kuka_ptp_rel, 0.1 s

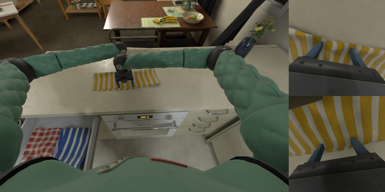R joints 74 16 -97 97 -108 81 -104, 676 133 927, 1 0 -100, 14 -99 0, 85. L joints 70 38 -88 93 73 -81 -116, 803 156 926, 0 0 -100, 13 -99 0, 85. Torso joints 828. Base. Head 0 55. Camera 131 1 1578, 57 0 -82, 0 -100 0

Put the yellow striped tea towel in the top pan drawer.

R: PTP_REL {A1 0.05, A2 0.00, A3 0.03, A4 0.02, A5 0.06, A6 0.04, A7 0.00}
R: GRIP(75.5)
L: GRIP(75.5)
